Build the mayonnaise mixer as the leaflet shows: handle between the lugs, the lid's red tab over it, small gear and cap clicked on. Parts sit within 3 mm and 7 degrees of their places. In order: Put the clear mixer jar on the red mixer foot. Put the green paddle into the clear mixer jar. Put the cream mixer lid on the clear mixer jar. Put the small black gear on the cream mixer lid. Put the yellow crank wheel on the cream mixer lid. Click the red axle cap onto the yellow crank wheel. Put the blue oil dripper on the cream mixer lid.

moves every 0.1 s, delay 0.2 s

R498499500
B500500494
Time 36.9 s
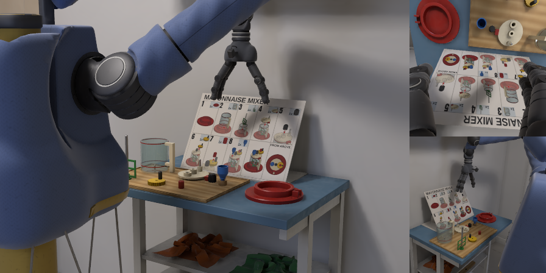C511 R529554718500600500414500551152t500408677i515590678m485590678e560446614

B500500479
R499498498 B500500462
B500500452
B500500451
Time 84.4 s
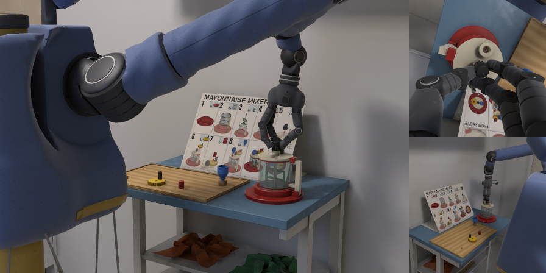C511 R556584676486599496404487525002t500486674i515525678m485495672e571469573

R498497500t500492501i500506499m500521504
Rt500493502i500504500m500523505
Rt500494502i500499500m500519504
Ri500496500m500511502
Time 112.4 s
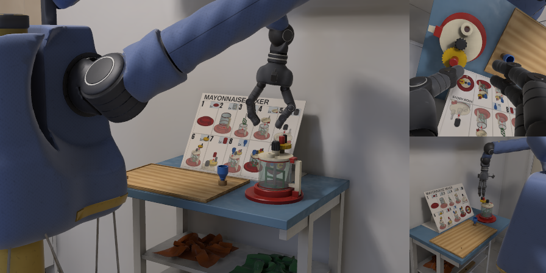C511 R542573689489599500403489520048t500464677i515534678m485534678e567460582

R460529513501500499500e505509527
R462530512501499498500e505510530
R464533511e505512531
R465535511501500499500e506514532
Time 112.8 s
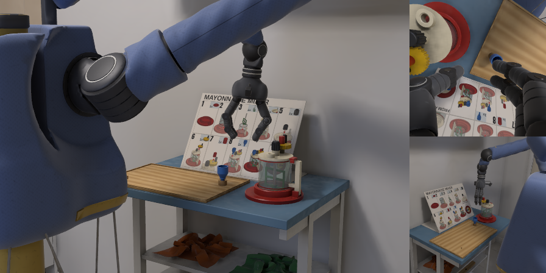C511 R528584694491600500402492520048t500464677i515534678m485534678e568462595

R472533509502500499500e505515529
R481527506e504514521
R490518503
R496508500
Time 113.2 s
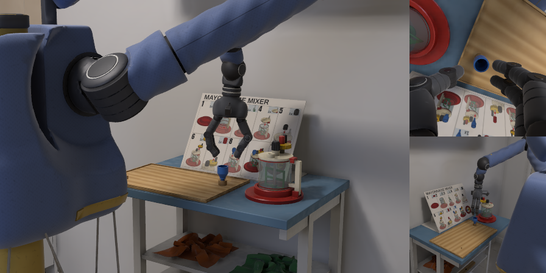C511 R516598698493600501402493519048t500464677i515535678m485534678e569466609

hold
hold
hold
hold
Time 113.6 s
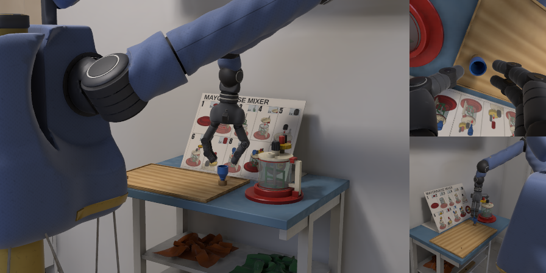C511 R515601698493600502402492519048t500464677i515534678m485534678e569468610

hold
R499499501
hold
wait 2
R499508500
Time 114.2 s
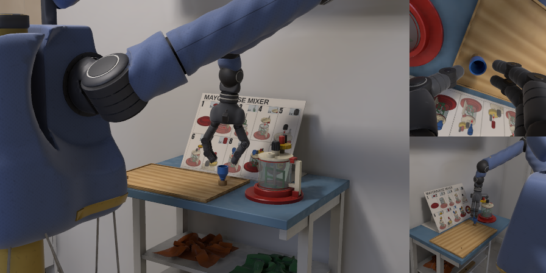C511 R515601698492600502402492519048t500464677i515535678m485534678e569468610

R499516500t500504500i500496500m500496500
R499519500t500503500i500498500m500498500
R499515500t500506499i500495499m500495499
R498508499t500501500i500499500m500499500
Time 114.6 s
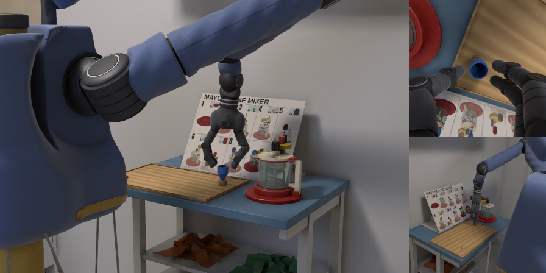C511 R516607698492600502402492519043t500467677i515532678m485532678e571472612

Rt500505499i500496499m500496499
Rt500500501i500499500m500499500
Rt500503500i500498500m500498500
Ri500498501m500498501
